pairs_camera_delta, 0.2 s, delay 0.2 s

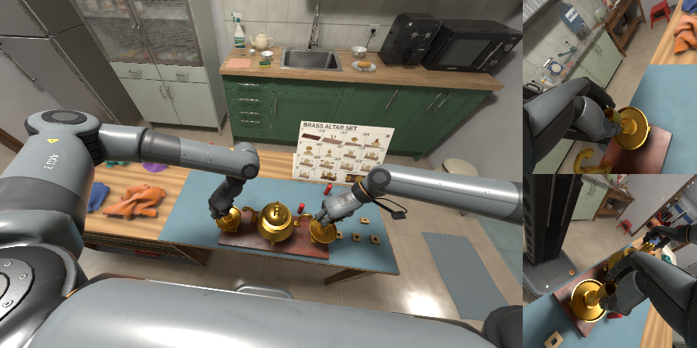R 232 157 588, 0 60 80, -98 18 -13, 29, tips 16 23 123, 26 69 124, 6 68 125, -14 43 56. L -130 120 616, -1 61 79, 66 -59 46, 30, tips 17 -23 124, 26 -69 125, 6 -69 125, -14 -43 56. Base. Camera 769, 0 -60 -80

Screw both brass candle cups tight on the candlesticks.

R: position x=-2 y=+0 z=-1 rotation rx=-0.3 ry=-27.2 rz=-36.1 grip=+12 thumb thumb_x=+0 thumb_y=-5 thumb_z=+0 index index_x=+1 index_y=+6 index_z=+0 middle middle_x=+0 middle_y=+9 middle_z=+0 ring ring_x=+0 ring_y=-3 ring_z=+9 | L: position x=-1 y=+0 z=-1 rotation rx=-0.1 ry=-28.0 rz=-37.3 grip=+12 thumb thumb_x=+0 thumb_y=+5 thumb_z=-1 index index_x=+1 index_y=-6 index_z=+0 middle middle_x=+0 middle_y=-7 middle_z=+0 ring ring_x=+0 ring_y=+2 ring_z=+9 | base forward=+0 left=+0 turn_left=+0.0
